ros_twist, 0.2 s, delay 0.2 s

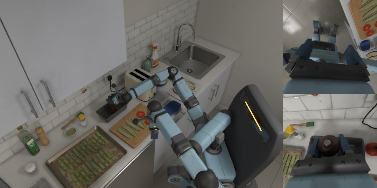R 712 -483 162, 72 -47 -51, -54 -84 0, 51. L 432 -27 358, 0 0 -100, 0 -100 0, 94. Camera 526 723 1344, -3 -72 -69, -100 5 -1

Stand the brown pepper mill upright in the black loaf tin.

right_twist: {linear: {x: -0.002, y: -0.003, z: -0.014}, angular: {x: 0.00, y: 0.00, z: 0.00}}
right_gripper: {position: 0.041}
left_twist: {linear: {x: 0.000, y: 0.000, z: 0.000}, angular: {x: 0.00, y: 0.00, z: 0.00}}
left_gripper: {position: 0.094}
